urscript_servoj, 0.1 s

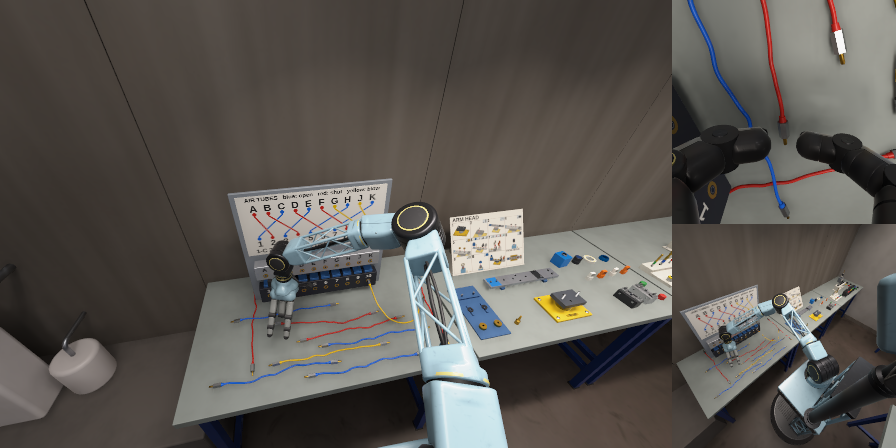R joints 17 75 63 95 -74 62 -94, 711 280 115, -1 2 -100, -96 28 2, 19, tips 0 -22 158, 30 124 157, 0 20 160, -30 125 157. Torso joints 686. Base. Head -9 36. Camera 27 191 1004, 80 -12 -58, -15 -99 0
servoj([0.2949, 1.3003, 1.1048, 1.6520, -1.2863, 1.0845, -1.6388])
rq_move(224)
set_thumb([0.000, -0.022, 0.158])
set_index([0.030, 0.124, 0.157])
set_middle([0.000, 0.020, 0.160])
set_ring([-0.030, 0.125, 0.157])
set_torso([0.686])
set_base([0.000, 0.000, 0.0000])
set_head([-0.1508, 0.6207])

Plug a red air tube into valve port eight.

servoj([0.2488, 1.3026, 1.1055, 1.6305, -1.3064, 1.0902, -1.7036])
set_ring([-0.030, 0.125, 0.156])
set_base([0.000, 0.000, 0.0002])
set_head([-0.1537, 0.6220])
